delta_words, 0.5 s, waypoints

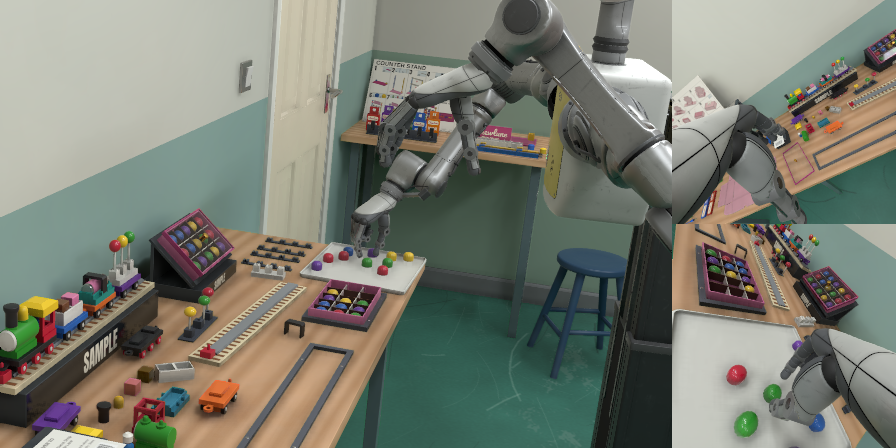R 146 759 2347, 0 100 0, -86 0 -52, 19, tips 15 26 134, 16 75 135, 7 47 80, -11 44 71. L 160 296 1355, 0 100 0, 99 0 -14, 104, tips 9 10 133, 25 -112 135, 6 -113 135, -11 -113 131. Base. Camera 802, 2 28 96, 100 -8 0

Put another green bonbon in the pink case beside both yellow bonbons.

R left 2 down 16 tipaway 0t500500499i500500500m500500499r500500500 L right 0 B500500500
